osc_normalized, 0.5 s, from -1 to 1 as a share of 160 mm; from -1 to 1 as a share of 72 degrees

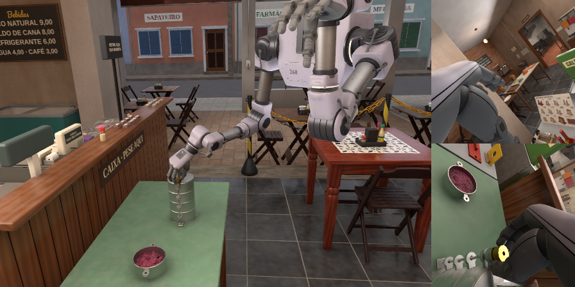R 416 -410 1022, 1 -32 -95, 100 4 -1, 24, tips 15 28 124, 22 67 125, 5 67 125, -12 42 57, -27 39 52. L 566 291 1588, 57 5 -82, -82 -2 -57, 96, tips 15 12 123, 26 -105 124, 5 -106 125, -16 -106 122, -40 -102 103. Base. Camera 1082 677 1601, -60 -74 -31, -77 64 -3

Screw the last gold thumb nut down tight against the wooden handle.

[-0.005, -0.005, 0.002, -0.001, 0.000, 0.302, 0.50, 0.002, -0.007, 0.000, 0.000, 0.000, 0.000, 0.000, 0.000, 0.000, 0.001, -0.004, 0.027, 0.002, -0.005, 0.021, 0.000, 0.000, 0.000, 0.000, 0.000, 0.000, -1.00, 0.000, 0.000, 0.000, 0.000, 0.000, 0.000, 0.000, 0.000, 0.000, 0.000, 0.000, 0.000, 0.000, 0.000, 0.000, 0.000, 0.000, 0.000]
